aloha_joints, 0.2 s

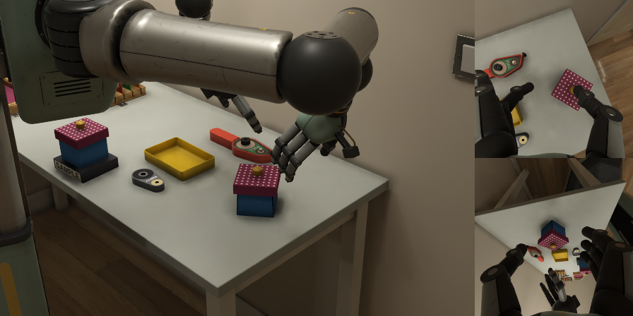R joints 91 55 -98 113 -65 16 -45, 459 -163 201, -11 43 -90, -97 -26 -1, 89, tips 0 -54 145, 23 53 147, 0 53 147, -23 53 147. L joints 109 11 -120 134 -71 -29 -62, 434 61 192, 48 -3 -88, -5 -100 0, 65, tips 0 42 145, 23 -101 131, 0 -41 146, -23 -101 131. Torso joints 806. Base. Camera -46 -1150 807, 30 82 -48, 93 -36 -2
[1.911, 0.190, -2.090, 2.338, -1.240, -0.507, -1.086, 0.51, 0.000, 0.042, 0.145, 0.023, -0.101, 0.131, 0.000, -0.041, 0.146, -0.023, -0.101, 0.131, 1.594, 0.961, -1.719, 1.969, -1.126, 0.286, -0.788, 0.71, 0.000, -0.054, 0.145, 0.023, 0.053, 0.147, 0.000, 0.053, 0.147, -0.023, 0.053, 0.147, 0.806, 0.000, 0.000, 0.000]

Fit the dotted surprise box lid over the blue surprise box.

[1.948, 0.237, -2.095, 2.362, -1.224, -0.485, -1.119, 0.68, 0.000, 0.054, 0.145, 0.023, -0.103, 0.129, 0.000, -0.052, 0.146, -0.023, -0.103, 0.129, 1.610, 0.969, -1.711, 1.971, -1.142, 0.304, -0.788, 0.71, 0.000, -0.054, 0.145, 0.023, 0.052, 0.147, 0.000, 0.052, 0.147, -0.023, 0.052, 0.147, 0.804, 0.000, 0.000, 0.000]
